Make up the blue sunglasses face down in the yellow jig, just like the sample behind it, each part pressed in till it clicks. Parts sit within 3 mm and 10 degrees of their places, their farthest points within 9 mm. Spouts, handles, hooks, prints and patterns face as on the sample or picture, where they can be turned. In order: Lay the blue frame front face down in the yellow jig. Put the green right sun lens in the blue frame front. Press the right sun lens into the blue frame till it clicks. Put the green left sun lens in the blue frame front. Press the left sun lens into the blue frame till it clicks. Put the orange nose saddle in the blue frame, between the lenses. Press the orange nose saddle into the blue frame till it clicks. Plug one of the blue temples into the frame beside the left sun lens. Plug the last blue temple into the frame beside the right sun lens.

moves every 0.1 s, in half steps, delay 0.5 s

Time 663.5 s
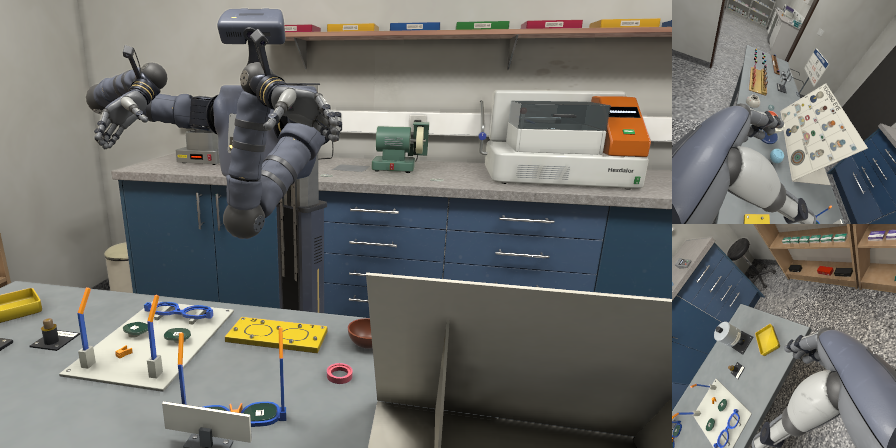C517 R366533545538548421410538479096t515488623i521606624m504606625r487607622l472604602e312520637 L483523466501546411400501500096t515512623i521394624m504394625r487393622l472396602e445581514

hold
B500500504
B501500513
B503500526
R502500497 L504502498 B505500538
B506500549
B506500558
L502500501 B507500565
L503498502 B508501570
R503500499 B509501574
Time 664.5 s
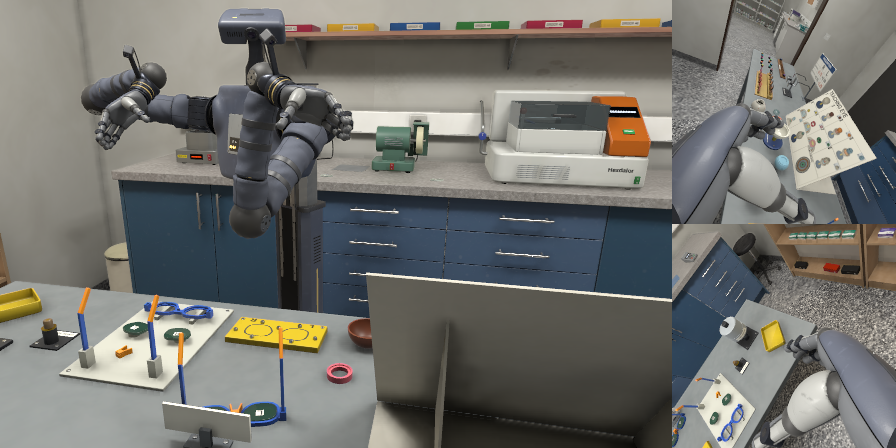C517 R371533538544548424412538473096t515488623i521606624m504606625r487607622l472604602e310520626 L493523469507546411400501493096t515512623i521394624m504394625r487393622l472396602e452581513

B509501575
B508501573
L501500503 B507501569
B507501563
B507500556
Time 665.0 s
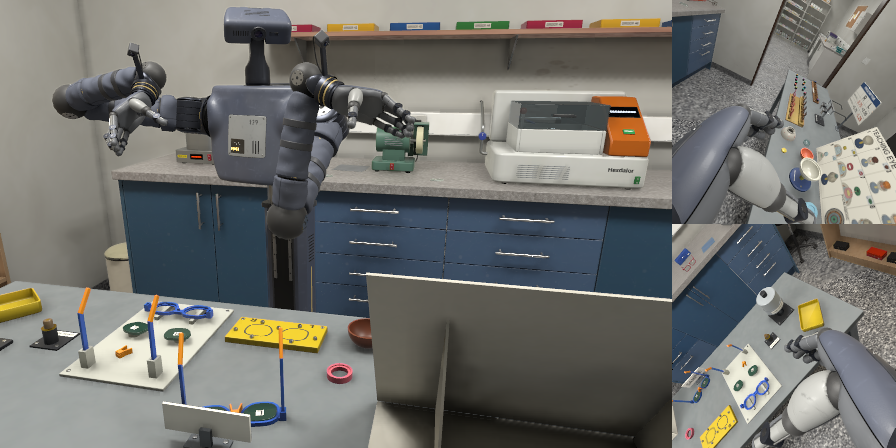C517 R394533515564548440423538449096t515488623i521606624m504606625r487607622l472604602e310520587 L531523483532546417406501465096t515512623i521394624m504394625r487393622l472396602e476581513

L498500499 B505500546
B504500536
R496498502 B503500524
L497498501 B501500512
hold
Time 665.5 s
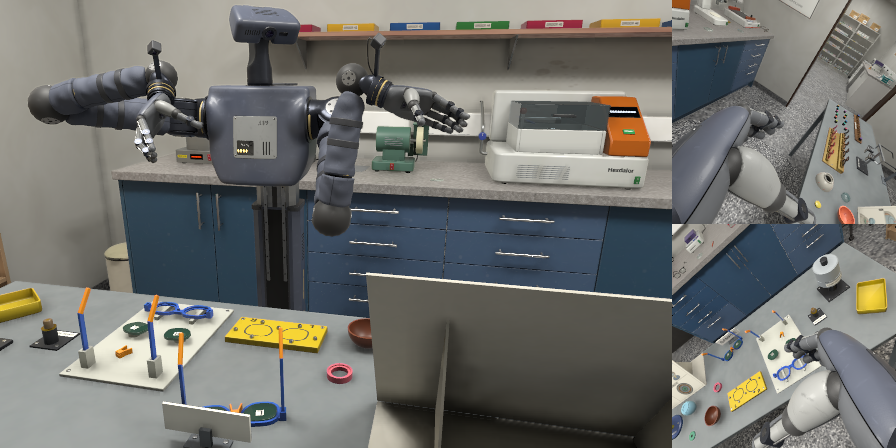C517 R419533501576548457437538432096t515488623i521606624m504606625r487607622l472604602e320520549 L559523503551546427418501443096t515512623i521394624m504394625r487393622l472396602e499581519

hold
R499500502
hold
hold
L500500500
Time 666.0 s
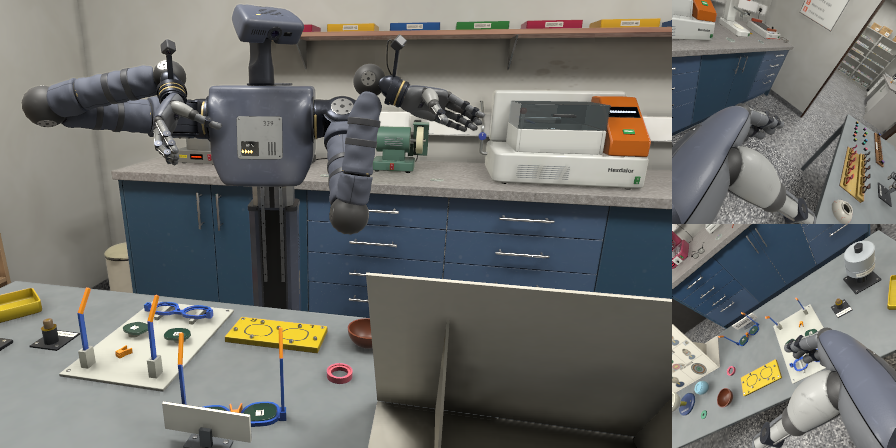C517 R425533499579548462442538428096t515488623i521606624m504606625r487607622l472604602e325520538 L565523509555546430421501438096t515512623i521394624m504394625r487393622l472396602e506581523

hold
hold
hold
hold
Rm500497500
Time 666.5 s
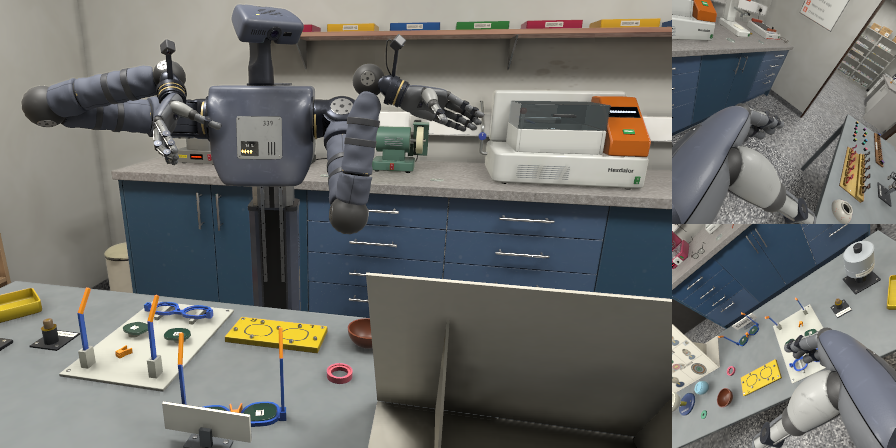C517 R425533499579548462442538428096t515488623i521606624m504606625r487607622l472604602e325520539 L565523509555546430421501438096t515512623i521394624m504394625r487393622l472396602e506581523

Ri498500500m500480498r500487501l500497502
Ri496500500m501453483r500460494l502476507
Ri495500500m502445459r502439468l506444494
Rm502461454r503450451l507440465
Ri498500500m501485468r502476457l504463454
Rr501495479l501492467
Rm500500496l500501486
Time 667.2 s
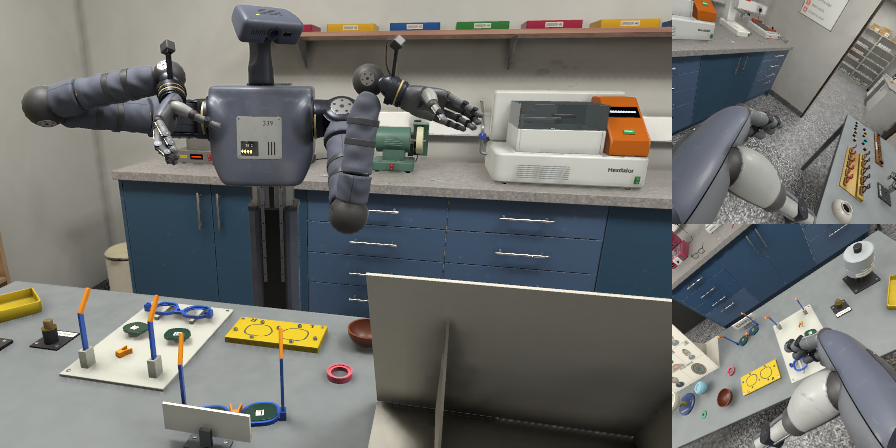C517 R425533499579548462442538428096t515488623i520606624m504592624r487598622l472602604e325520539 L565523509555546430421501438096t515512623i521394624m504394625r487393622l472396602e506581523

Rr500500495l501501494
R502500501501500498500r500501495
R507504504505498496500
R516508508509496489500
R526510515515492484500
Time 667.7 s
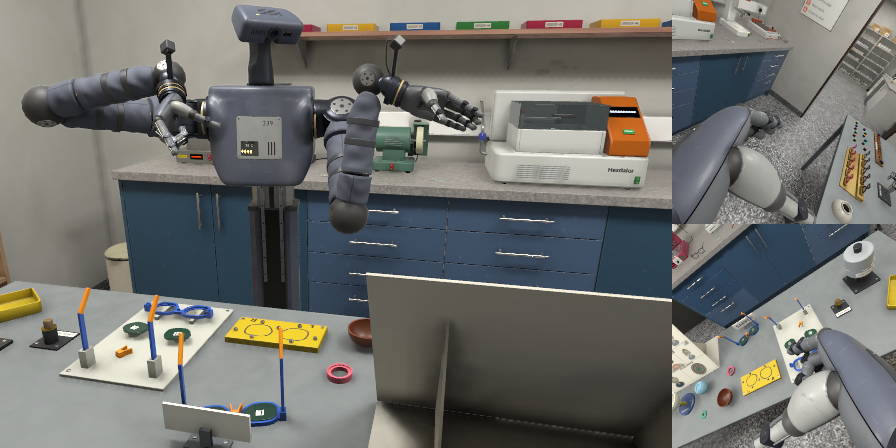C517 R425533499579548462442538428072t515488623i515605624m506544575r490539571l478539563e325520539 L565523509555546430421501438096t515512623i521394624m504394625r487393622l472396602e506581523

R533512522523490479500
R542512528530490472500
R551508536536488464500
R555502544545486458500e501524496
R557492547552486450500e501524498
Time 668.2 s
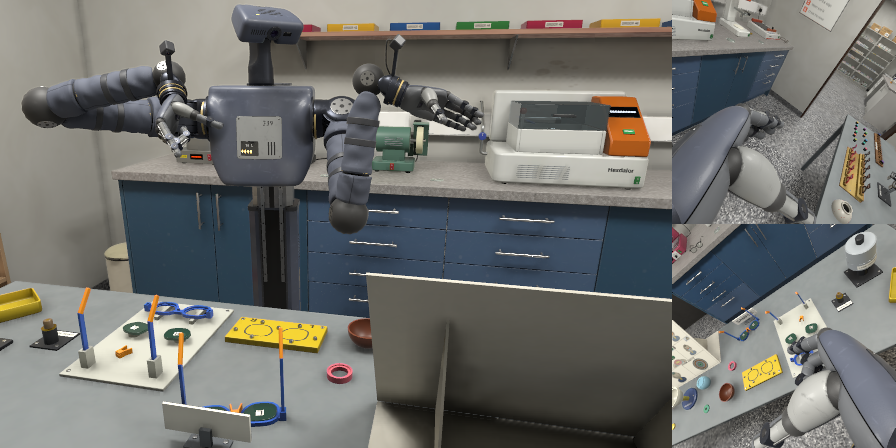C517 R427534501582546466446545429072t515488623i515606624m506544574r490540566l479539559e325522538 L565523509555546430421501438096t515512623i521394624m504394625r487393622l472396602e506581523

R556478549560490446500
R555464548567490441500
R549448542573492436500e505540496
R539430528581496431500e504546498
R524416511590498430500e506550499
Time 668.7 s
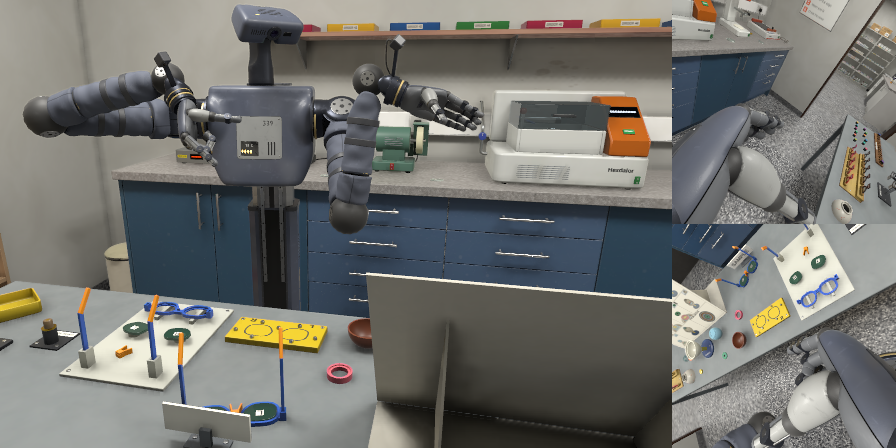C517 R441535511596524489474581447072t515488623i515606624m506544574r490540566l479539559e327528536 L565523509555546430421501438096t515512623i521394624m504394625r487393622l472396602e506581523

R509410489596500427500e503552502
R491408463600504425500
R474414435604508425500
R455432408609508426500
R439456385612510425500
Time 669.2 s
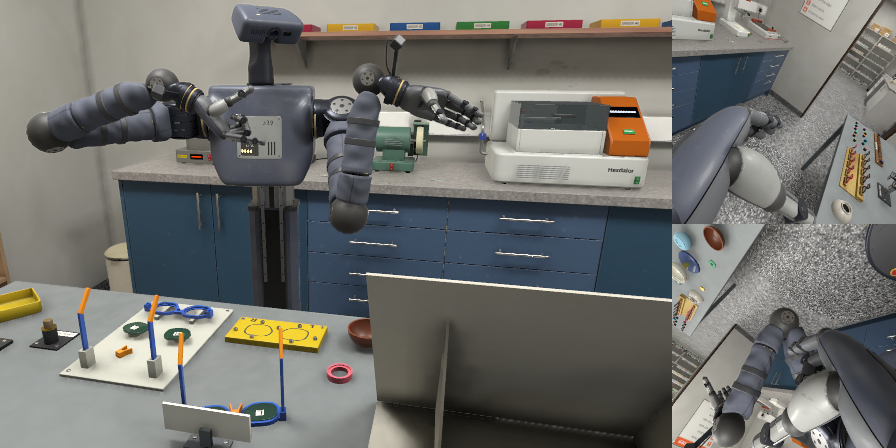C517 R454519522595470491531594514072t515488623i515606624m506544574r490540566l479539559e328539534 L565523509555546430421501438096t515512623i521394624m504394625r487393622l472396602e506581523

R428488369613512426500
R421524362614514429500e511558517
R416560363613516431500
R415594374611520434500
R419622394608522437500e510552525
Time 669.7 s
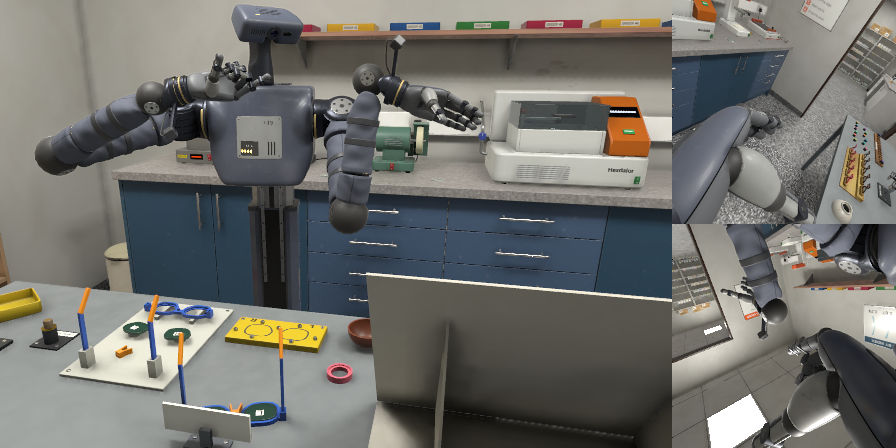C517 R446496503560449439574506567072t515488623i515606624m506544574r490540566l479539559e330554536 L565523509555546430421501438096t515512623i521394624m504394625r487393622l472396602e506581523

R426644415605522442500e511552527
R436658441600522446500e511548527
R445662466596522453500e508542527
R456656490590522459500e508536527
R465646510582522466500e510532525
